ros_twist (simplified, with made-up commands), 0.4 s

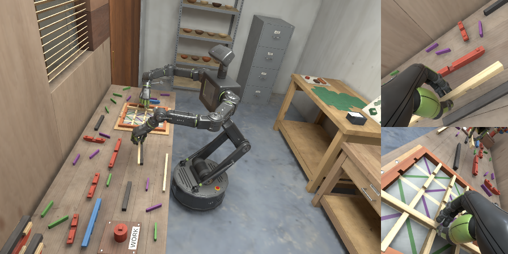R 505 -159 63, 0 0 -100, 34 94 0, 2, tips 15 38 125, 24 55 126, 6 55 125, -10 40 66, -21 39 60. L 656 315 109, -1 -1 -100, -98 20 0, 8, tips 15 -35 125, 24 -58 125, 6 -58 125, -10 -43 56, -22 -42 51. Base. Camera 901 1420 984, -37 -75 -54, -92 35 14

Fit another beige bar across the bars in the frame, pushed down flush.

right_twist: {linear: {x: 0.000, y: 0.001, z: -0.016}, angular: {x: 0.00, y: 0.00, z: 0.00}}
right_gripper: {position: 0.000}
right_thumb: {thumb_x: 0.000, thumb_y: 0.020, thumb_z: -0.007}
right_index: {index_x: -0.002, index_y: -0.012, index_z: -0.004}
right_middle: {middle_x: 0.000, middle_y: -0.013, middle_z: -0.004}
right_ring: {ring_x: 0.000, ring_y: 0.000, ring_z: -0.005}
right_little: {little_x: 0.000, little_y: -0.002, little_z: -0.006}
left_twist: {linear: {x: -0.001, y: 0.000, z: 0.001}, angular: {x: 0.00, y: 0.00, z: 0.00}}
left_gripper: {position: 0.000}
left_thumb: {thumb_x: 0.000, thumb_y: 0.000, thumb_z: 0.000}
left_index: {index_x: 0.000, index_y: 0.000, index_z: 0.000}
left_middle: {middle_x: 0.000, middle_y: 0.000, middle_z: 0.000}
left_ring: {ring_x: 0.000, ring_y: 0.000, ring_z: 0.000}
left_little: {little_x: 0.000, little_y: 0.000, little_z: 0.000}
cmd_vel: {linear: {x: 0.000, y: 0.000}, angular: {z: 0.000}}
